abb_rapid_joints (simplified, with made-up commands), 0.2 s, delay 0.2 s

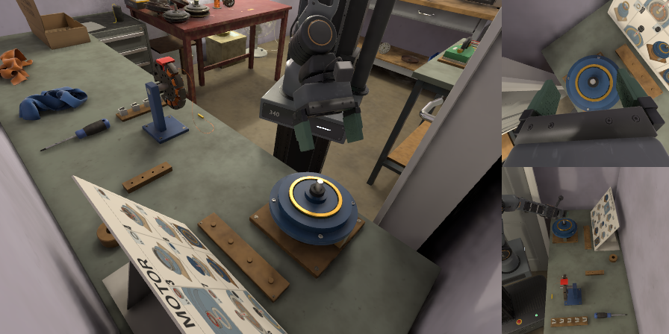R joints -14 7 124 71 23 87, 497 178 238, 50 51 -70, 71 -70 0, 94. Torso joints 493. Base. Camera 943 213 547, -67 -29 -68, -44 89 5
MoveAbsJ [-13.6,7.1,123.9,71.0,23.3,87.1], v10, fine, tool0;
g_MoveTo 93.7;
Set_torso [493.3];
Set_base [0.0,0.0,0.0];

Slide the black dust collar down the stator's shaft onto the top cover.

Stop;
